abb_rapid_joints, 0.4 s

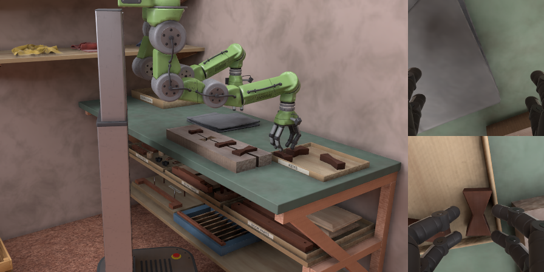R joints -7 -1 67 35 136 126 -52, 552 -138 885, 0 1 -100, -97 -25 0, 37, tips 18 -26 146, 18 27 147, -18 27 147, -18 -27 147. L joints 20 -21 84 49 60 -147 129, 460 337 948, 0 0 -100, 0 -100 0, 126, tips 18 74 147, 18 -74 147, -18 -74 147, -18 74 147. Torso joints 731. Base. Camera -53 -1697 1425, 17 94 -29, 99 -17 1
T_ROB_R: MoveAbsJ [-7.0,-0.6,66.9,34.8,135.9,126.0,-52.0], vmax, fine, tool0;
T_ROB_R: g_MoveTo 37.3;
T_ROB_R: Set_thumb [17.9,-26.4,146.2];
T_ROB_R: Set_index [18.4,26.9,146.7];
T_ROB_R: Set_middle [-18.4,27.0,146.9];
T_ROB_R: Set_ring [-18.4,-26.7,147.0];
T_ROB_L: MoveAbsJ [20.2,-21.0,84.4,49.1,59.7,-147.4,129.5], vmax, fine, tool0;
T_ROB_L: g_MoveTo 126.1;
T_ROB_L: Set_thumb [18.4,74.0,146.6];
T_ROB_L: Set_index [18.4,-74.1,146.5];
T_ROB_L: Set_middle [-18.4,-74.1,146.5];
T_ROB_L: Set_ring [-18.4,74.1,146.5];
Set_torso [731.3];
Set_base [0.0,0.0,0.0];

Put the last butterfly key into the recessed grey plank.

T_ROB_R: MoveAbsJ [-7.2,-0.7,66.5,35.0,136.0,125.4,-51.7], vmax, fine, tool0;
T_ROB_R: g_MoveTo 37.5;
T_ROB_R: Set_thumb [17.9,-26.5,146.1];
T_ROB_R: Set_index [18.4,27.0,146.7];
T_ROB_R: Set_middle [-18.4,26.4,146.8];
T_ROB_R: Set_ring [-18.4,-26.6,147.0];
T_ROB_L: MoveAbsJ [20.2,-20.9,84.3,49.0,59.6,-147.4,129.5], vmax, fine, tool0;
